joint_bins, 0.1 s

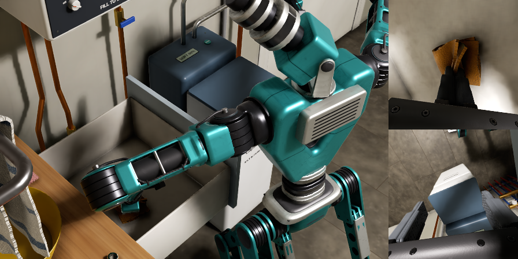R joints 103 52 -84 117 -76 101 -113, 380 -195 1018, 0 0 -100, 0 100 0, 94. L joints 60 86 -116 114 22 -20 141, 317 380 682, 44 -14 -89, -81 37 -46, 6. Torso joints 152. Camera -669 788 2041, 59 -38 -71, -54 -84 0

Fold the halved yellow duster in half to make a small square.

128 128 128 128 128 128 128 255 128 128 128 128 128 128 128 17 128
